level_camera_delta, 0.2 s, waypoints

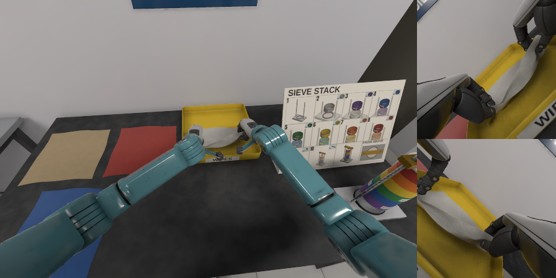R 138 535 490, -5 96 29, -16 -29 94, 0, tips 18 50 120, 22 63 125, 5 62 124. L -40 536 457, -1 96 29, 3 29 -96, 0, tips 15 -35 124, 22 -49 125, 5 -50 124. Base. Head 0 48. Camera 1352, 0 74 67, 100 0 0

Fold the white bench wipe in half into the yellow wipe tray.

R501504493498500500500t501518490i498482493m500492497 L501504491498500500500t501492498i498509496m500500500 B500500500
